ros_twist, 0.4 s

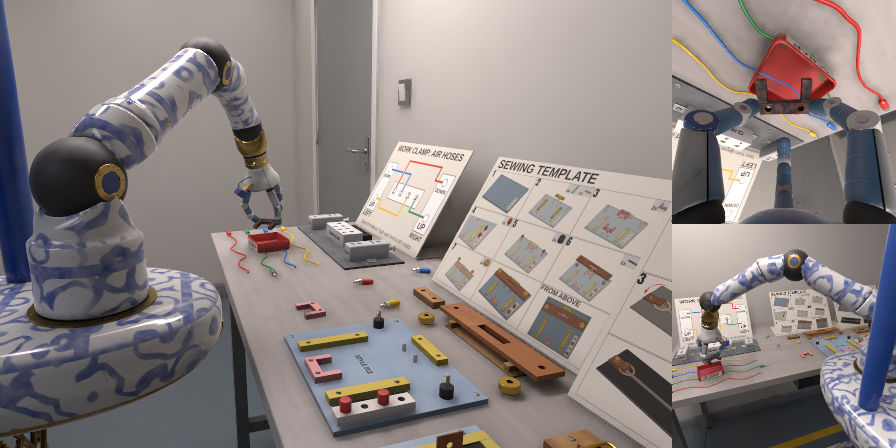R 414 572 89, 25 22 -95, -26 95 15, 59, tips 0 -39 146, 34 20 146, -30 17 146. Base. Camera 177 -697 360, 31 93 -22, 95 -32 0

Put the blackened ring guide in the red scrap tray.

twist: {linear: {x: -0.001, y: 0.012, z: 0.000}, angular: {x: 0.00, y: 0.00, z: 0.01}}
gripper: {position: 0.044}
thumb: {thumb_x: 0.000, thumb_y: 0.000, thumb_z: 0.000}
index: {index_x: 0.000, index_y: 0.000, index_z: 0.000}
middle: {middle_x: 0.000, middle_y: 0.000, middle_z: 0.000}
cmd_vel: {linear: {x: 0.000, y: 0.000}, angular: {z: 0.000}}
